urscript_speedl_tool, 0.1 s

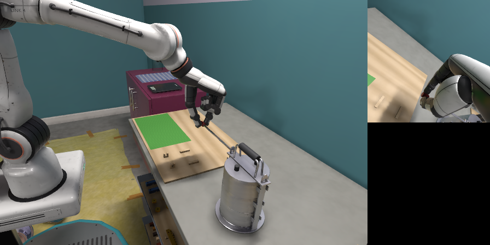R 65 330 668, 2 100 -4, 92 -1 39, 0, tips 21 50 176, 23 79 178, 9 64 89, -14 61 80, -31 59 72. Base. Camera 508, 0 45 89, 100 0 0

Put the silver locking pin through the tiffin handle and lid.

speedl(in_tool([-0.030, 0.003, 0.003, 0.00, 0.00, 0.00]), a=5)
rq_move(255)
set_thumb([0.000, 0.000, 0.000])
set_index([0.000, 0.000, 0.000])
set_middle([0.000, 0.000, 0.000])
set_ring([0.000, 0.000, 0.000])
set_little([0.000, 0.000, 0.000])
set_base([0.000, 0.000, 0.00])
